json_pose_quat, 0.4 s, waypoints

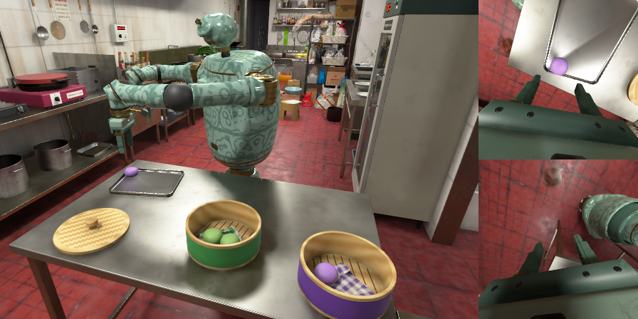R 386 -302 144, 0 0 -100, -96 26 0, 60. L 526 -36 130, -1 0 -100, 57 82 0, 68. Base. Camera 737 1063 554, -51 -75 -42, -83 55 1
{"right": {"position": [0.386, -0.302, 0.144], "rotation": [0.001, -0.606, 0.795, 0.001], "gripper": 0.060}, "left": {"position": [0.526, -0.036, 0.130], "rotation": [0.003, -0.301, -0.954, -0.001], "gripper": 0.068}, "base": [0.000, 0.000, 0.000]}

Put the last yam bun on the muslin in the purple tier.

{"left": {"position": [0.529, -0.032, 0.033]}}
